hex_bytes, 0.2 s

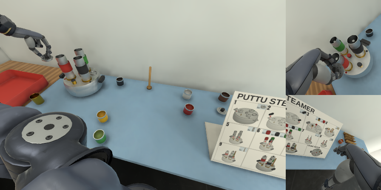R 565 274 -31, 0 100 0, 64 0 77, 96, tips 15 -12 123, 21 106 124, 4 106 125, -13 107 122, -28 104 102. L -487 268 550, 0 100 0, -41 0 -91, 11, tips 15 -33 124, 24 -59 125, 6 -58 125, -10 -42 56, -22 -42 51. Base. Head 40 45. Camera 539, 0 71 71, 100 0 0

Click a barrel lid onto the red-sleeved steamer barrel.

80080080080080080000080080080080080080080080080080080080080080080081E60C73C800800800FFF7FA7E77F5800800800800800800800800800800800800800800800800800
